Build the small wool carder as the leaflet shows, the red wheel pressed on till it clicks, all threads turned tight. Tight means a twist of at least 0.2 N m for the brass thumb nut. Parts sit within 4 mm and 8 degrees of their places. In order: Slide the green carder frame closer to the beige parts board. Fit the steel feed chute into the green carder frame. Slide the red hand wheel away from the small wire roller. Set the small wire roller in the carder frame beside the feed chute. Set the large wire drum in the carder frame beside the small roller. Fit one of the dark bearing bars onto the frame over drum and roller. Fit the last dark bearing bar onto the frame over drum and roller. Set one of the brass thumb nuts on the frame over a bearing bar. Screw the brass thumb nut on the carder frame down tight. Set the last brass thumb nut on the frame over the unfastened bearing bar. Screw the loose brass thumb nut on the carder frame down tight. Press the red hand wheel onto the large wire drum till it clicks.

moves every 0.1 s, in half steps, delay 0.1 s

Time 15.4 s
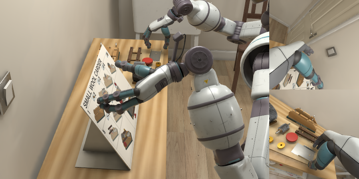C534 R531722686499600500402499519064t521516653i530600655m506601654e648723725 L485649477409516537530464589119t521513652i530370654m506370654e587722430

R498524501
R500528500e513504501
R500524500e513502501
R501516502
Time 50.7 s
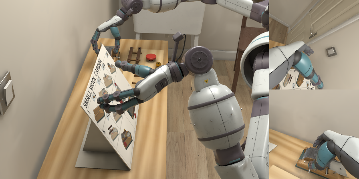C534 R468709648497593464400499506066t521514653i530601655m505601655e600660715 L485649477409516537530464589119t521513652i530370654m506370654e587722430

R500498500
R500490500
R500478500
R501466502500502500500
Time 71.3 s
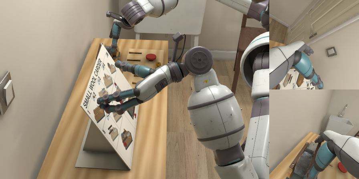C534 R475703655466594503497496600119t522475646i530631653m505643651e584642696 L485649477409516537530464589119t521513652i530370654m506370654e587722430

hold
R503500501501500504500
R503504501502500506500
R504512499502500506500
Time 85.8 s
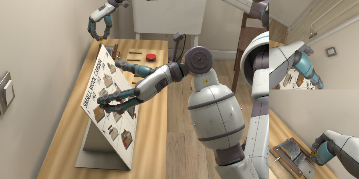C534 R460703673499600500402499480015t521539653i534575654m509575654e595646709 L485649477409516537530464589119t521513652i530370654m506370654e587722430

R500504500501500502500
R502506499
R502510499
R500516500
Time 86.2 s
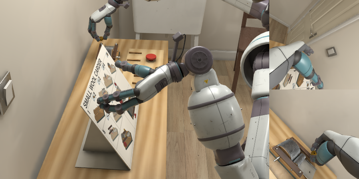C534 R460704673498600500402498480015t521539653i534575654m509575654e596646709 L485649477409516537530464589119t521513652i530370654m506370654e587722430

R500520500
R500520500
R500516500
R500512500501504502500
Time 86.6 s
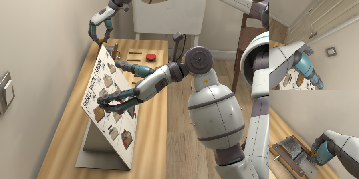C534 R460708673498600500402498480015t521539653i534575654m509575654e596648709 L485649477409516537530464589119t521513652i530370654m506370654e587722430

R500506500501526502500e501470494 Le499500498
R499502498500552500500
R499502498500564500500e491466482
R499502498500572500500e482502483 Le500500500
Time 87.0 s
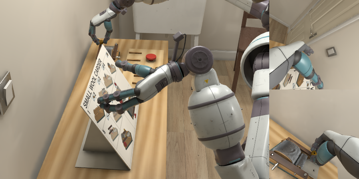C534 R460708672498600501400498505015t520539653i534574654m509575654e595643708 L485649477409516537530464589119t521513652i530370654m506370654e587722430

R498502497500582500500e468536478 Le502500499
R495502496500590500500t503510498i499495499m499494498e451552463
R495502496500600500500
R495502496500608500500
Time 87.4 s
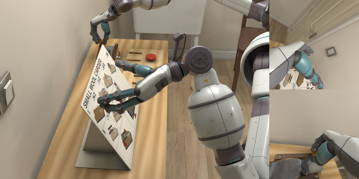C534 R459709672498600500421499562015t520539653i534574654m509575654e589649704 L485649477409516537530464589119t521513652i530370654m506370654e587721429

R493502497502612499500e420498392
R493502497502602499500e426490386
R495502496502562499500t505512497
hold
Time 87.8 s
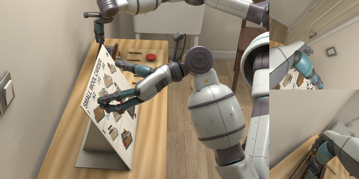C534 R459708672497600500484500599015t519539653i534573654m508575655e575649685 L485649477409516537529464589119t521513652i530370654m506370654e587721429

R496502498502504499500
hold
R496502498
Rt503507498i499497499m500496498
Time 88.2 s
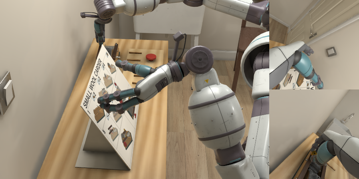C534 R459708672498600501489499599014t520540653i534573654m508576655e573649680 L485649477409516537530464589119t521513652i530370654m506370654e588721430

Rt501502500i500499500m500499500
Rt500499500i500501500m500501500
hold
Rt500499500i500501500m500501500
Ri500501500m500501500
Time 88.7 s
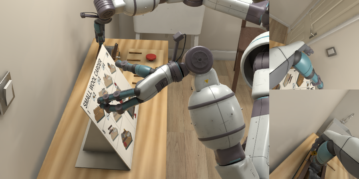C534 R458708672498600501489499599017t520538653i534575655m508577655e572649680 L485649477409516537530464589119t521513652i530370654m506370654e587721430

Rt501497500i500504500m500503500
Rt501494500i500508500m501506500
Rt501495500m501507499
Rt501498500m501505499
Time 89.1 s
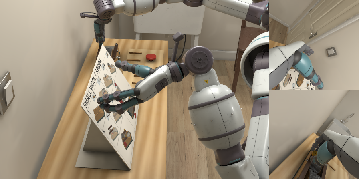C534 R458709672498600501489499599024t520535653i534578654m508581655e572649680 L485649477409516537530464589119t521513652i530370654m506370654e588721429

Rm501501500
Rm500499500
R501500502501500502500t500498500i500503500m500501500
R503500505500500507500t500496500i500504500m500503500
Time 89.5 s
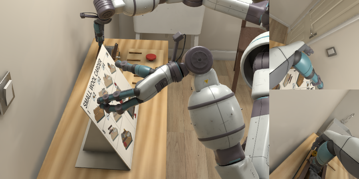C534 R458709672498600501488499599030t521533653i534583655m509584654e572649680 L485649477409516537530464589119t521513652i530370654m506370654e587721430

R504498509499500513500
R506496513499500517500i500502500
R504496514498500516500
R490498517498500508500
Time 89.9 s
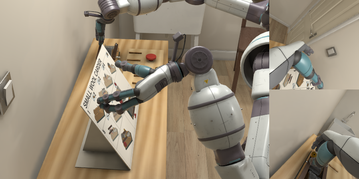C534 R459708674488599501489498599037t521529653i534587655m509587654e576649686 L485649477409516537530464589119t521513652i530370654m506370654e588721430

R475500519
R476500528
R485500534t502505500
R501500538501500502500e509494513
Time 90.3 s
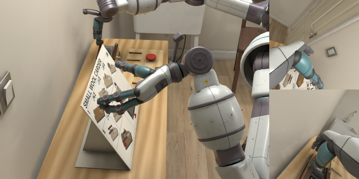C534 R455708678486599500488498599043t522524654i534587655m509587654e576650686 L485650477409516537529464589119t521513652i530370654m506370654e588721429

R516500535t499508499
R530498523t496508499
R536500510t492506499
R536502493t490500499
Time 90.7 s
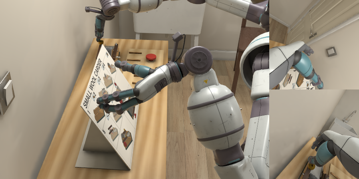C534 R458708684485599501489498599032t527534653i534587655m509587654e579649690 L484649477409516537530464589119t521513652i530370654m506370654e587722429

R529502478t492496500
R514500467t494494500
R498500465t498493501
R483500468t501492501e482496473
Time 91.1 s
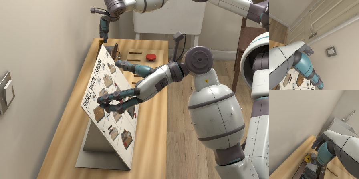C534 R463708680485599501489498599032t516535652i534587655m509587654e582648694 L485649477409516537530464589119t521513652i530370654m506370654e587722430

R473500477t503492501
R466500492t506495501
R465504509t508499501
R472502523t508502501
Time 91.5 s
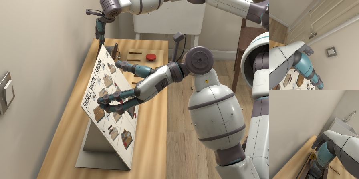C534 R457708676486599500488498599043t516523653i534587655m509587654e577649688 L485649477409516537529464589119t521513652i530370654m506370654e588721429

R485500532t506505500
R502500535t504507500
R515500533t501508499
R528500524t497509499e525492534
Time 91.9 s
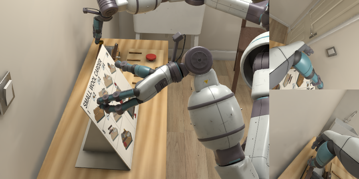C534 R455708682485599500488498599043t528523654i534587655m509587654e576650687 L485649477409516537530464589119t521513652i530370654m506370654e587721429

R537500512t493507499e525488534
R536500493t490503500e519490525
R529500478t489497500e513494515
R514502467t492494501e500498500
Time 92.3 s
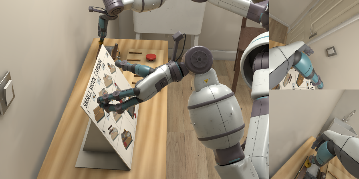C534 R461708683485599501489498599029t524538652i534587655m509587654e581648693 L485649478409516537530464589119t521513652i530370654m506370654e587721430

R499502462t494491501e492500488
R485502467t498490502e480500475
R472502476t502489502 Le497504502
R464500490t506491502
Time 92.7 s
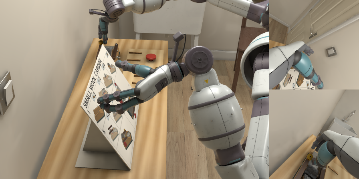C534 R461708677485599501488498599037t512530653i534587655m509587654e580648692 L485649477409516537530464589119t521513652i530370654m506370654e587722430

R467504508t509497501
R474500522t508501500
R488500532t506504499
R503500534t503506499
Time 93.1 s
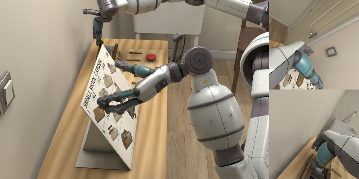C534 R454708678486599500488498599046t522521654i534587655m509587654e576650686 L485649477409516537529464589119t521513652i530370654m506370654e587722430

R515500533t501508499e516492523
R527500523t497509499
R536500510t493509499
R539500493t490505499
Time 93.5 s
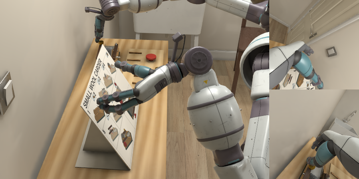C534 R457708684485599501489498599036t533530653i534587655m509587654e578649690 L484650477409516537530464589119t521513652i530370654m506370654e587722430

R533498478t488499500
R515500466t490495501
R498500461t492491501
R484502465t496490502
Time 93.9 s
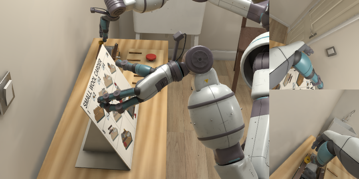C534 R463707680485599501489498599030t518537651i534587655m509587654e582648694 L485649478409516537530464589119t521513652i530370654m506370654e587722430

R473502475t501489502
R467504491t505491502e479500468
R466504506t508495501
R474502522t509500501
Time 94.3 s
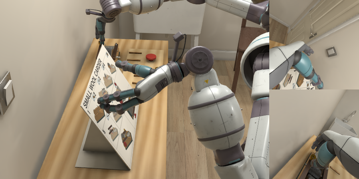C534 R457708676486599500488498599044t514523653i534587655m509587654e577649688 L485649477409516537529464589119t521513652i530370654m506370654e587722430

R485502532t508504500
R502500535t506507500
R517500532t502510499
R527500523t498511499
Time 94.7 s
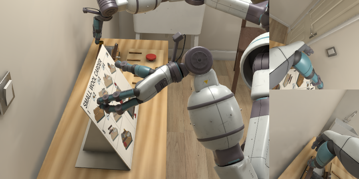C534 R455708682485599500488498599046t527521654i534587655m509587654e576650687 L485649477409516537530464589119t521513652i530370654m506370654e587722430

R536502510t493509499
R539502493t491505499e521488527
R532500479t489499500
R515500466t491495500
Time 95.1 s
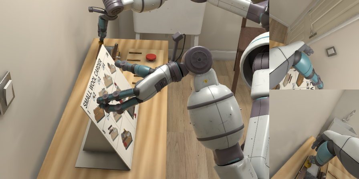C534 R461708684485599501489498599030t526537652i534587655m509587654e581648693 L485649478409516537530464589119t521513652i530370654m506370654e587722430

R499502460t492492501
R485504460t496489501
R478504464t501488502
R483504475t504489502
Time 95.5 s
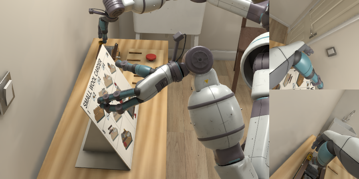C534 R461707676485599501489498599033t514533651i534587655m509587654e580648692 L485649477409516537530464589119t521513652i530370654m506370654e587722430

Rt506493502
Rt504500501
Rt503503500
hold
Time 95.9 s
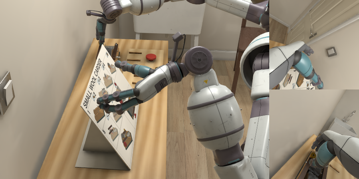C534 R459708674485599501488498599042t520525654i534587655m509587654e578649689 L485649477409516537530464589119t521513652i530370654m506370654e587722430

Rt501503499
R498502497501500494500t501505500i500496500m500496500
R498502494499500488500t501505499i500498499m500498499
R499504491499500484500t501517496i499492498m500492497
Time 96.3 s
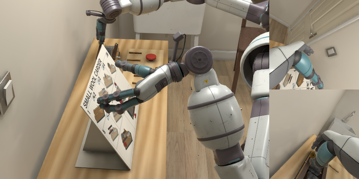C534 R459708674488599501488498599035t521530653i534585655m509586654e577649688 L485649477409516537530464589119t521513652i530370654m506370654e587722430

R499504491499498481500t500501500i500499500m500498500e478496464
R498502494500472486500t500504499i500498500m500498500e503490501
R501500502501430494500t501513497i499495499m499495499
R506502506500402500500t502522493i499489497m499489496e568496599
